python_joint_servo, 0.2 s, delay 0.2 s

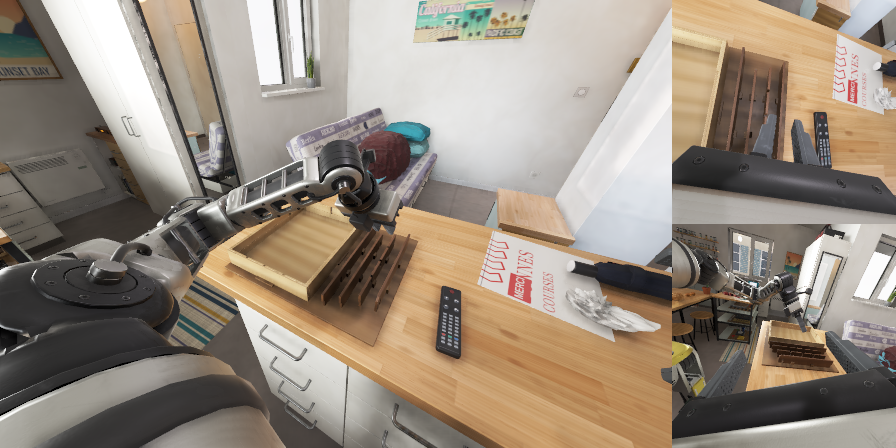R joints 34 26 -7 101 -64 87 -74, 417 -98 284, -12 99 -7, 90 14 42, 110. L joints 46 58 -35 125 -126 88 57, 478 252 187, 61 -8 -79, 8 -98 16, 22. Torso joints 481. Base. Camera 106 59 472, 62 55 -56, 67 -75 0
right.servo_j([0.597, 0.448, -0.114, 1.770, -1.120, 1.519, -1.284])
right.gripper.move(0.110)
left.servo_j([0.811, 1.015, -0.602, 2.183, -2.197, 1.528, 0.987])
left.gripper.move(0.022)
torso.move(0.481)
base.move(0.000, 0.000, 0.000)

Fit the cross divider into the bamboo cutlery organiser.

right.servo_j([0.598, 0.448, -0.114, 1.770, -1.120, 1.519, -1.283])
left.servo_j([0.857, 0.896, -0.783, 2.030, -2.276, 1.697, 1.023])
